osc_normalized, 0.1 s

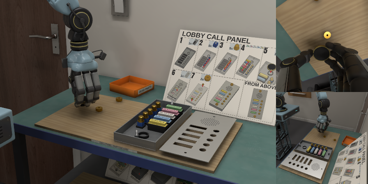R 599 -22 69, 0 -2 -100, -49 -87 2, 52, tips 0 -40 176, 30 19 178, 0 35 178, -30 20 178. Camera -432 -747 557, 84 41 -35, 44 -90 1

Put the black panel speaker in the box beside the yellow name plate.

[-0.036, -0.123, 0.043, -0.009, -0.010, 0.056, 0.51, 0.000, 0.000, 0.000, 0.000, 0.000, 0.000, 0.000, 0.000, 0.000, 0.000, 0.000, 0.000]
